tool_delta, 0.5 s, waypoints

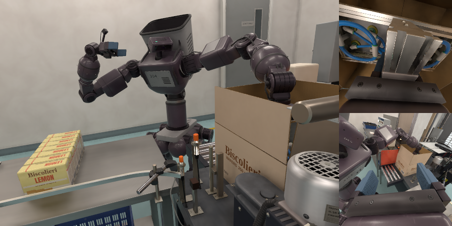R -276 -43 1172, 97 8 -22, -18 -35 -92, 94. L 365 296 665, 1 100 0, -27 0 96, 40. Camera 433, -2 29 96, 100 8 0

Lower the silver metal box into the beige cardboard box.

R500499499501500499500 L500502544499500501490
